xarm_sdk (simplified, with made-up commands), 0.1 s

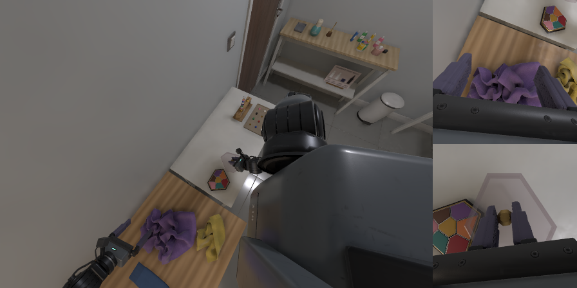R 124 -359 95, 53 -30 -79, -48 -88 1, 23. L 480 65 266, -15 -69 -71, -98 18 3, 94. Base. Camera 171 -59 961, 8 -41 -91, -98 -18 0
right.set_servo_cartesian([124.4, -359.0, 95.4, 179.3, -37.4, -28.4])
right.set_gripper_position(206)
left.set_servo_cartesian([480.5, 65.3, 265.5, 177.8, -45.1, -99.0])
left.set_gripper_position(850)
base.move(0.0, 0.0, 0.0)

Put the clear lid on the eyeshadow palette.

right.set_servo_cartesian([145.9, -322.7, 92.4, 179.8, -37.2, -8.7])
right.set_gripper_position(117)
left.set_servo_cartesian([481.0, 65.0, 265.9, 177.8, -45.1, -99.0])
base.move(0.0, 0.1, 0.0)
